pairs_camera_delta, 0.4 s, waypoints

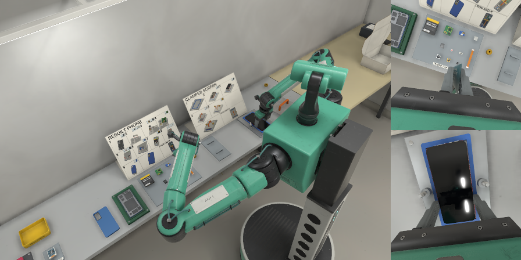R 411 -48 1858, 0 60 80, 81 -47 35, 72. L -69 136 1455, -21 45 87, 71 -55 45, 11. Base. Camera 1357, -9 -70 -71

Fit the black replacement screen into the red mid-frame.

R: position x=+0 y=+0 z=+0 grip=+15 | L: position x=+0 y=+0 z=+0 rotation rx=+0.1 ry=+0.0 rz=+0.0 grip=-2 | base forward=+0 left=+0 turn_left=+0.0
